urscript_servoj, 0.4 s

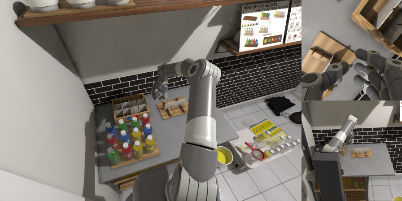R joints 29 66 33 73 -49 54 -43, 745 -96 183, 9 7 -99, 78 61 12, 9, tips 0 -18 176, 30 15 178, 0 15 178, -30 15 178. Torso joints 962. Base. Camera 16 139 1028, 63 -15 -76, -23 -97 0
servoj([0.5049, 1.1527, 0.5705, 1.2704, -0.8571, 0.9360, -0.7477])
rq_move(240)
set_thumb([0.000, -0.018, 0.176])
set_index([0.030, 0.015, 0.178])
set_middle([0.000, 0.015, 0.178])
set_ring([-0.030, 0.015, 0.178])
set_torso([0.962])
set_base([0.000, 0.000, 0.0000])

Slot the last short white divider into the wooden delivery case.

servoj([0.5613, 1.1444, 0.5046, 1.2467, -0.7940, 0.9177, -0.5717])
rq_move(239)
set_thumb([0.000, -0.017, 0.176])
set_base([0.000, 0.000, -0.0001])
